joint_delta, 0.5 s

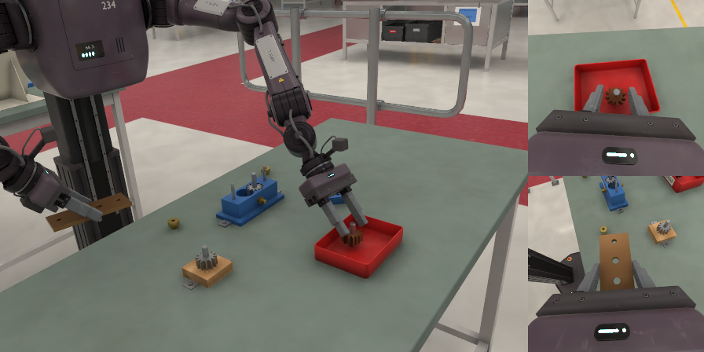R joints 101 84 -122 115 -42 25 -137, 411 -232 138, 11 67 -73, 99 -16 0, 58. L joints 84 18 -125 56 -20 -14 -52, 759 145 53, 70 -8 -71, -11 -99 0, 45. Torso joints 828. Base. Camera 1230 -542 552, -66 63 -42, 71 70 -6

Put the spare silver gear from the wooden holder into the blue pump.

R498500499498503501498490 L601562525655418461528515 T503 B500500500
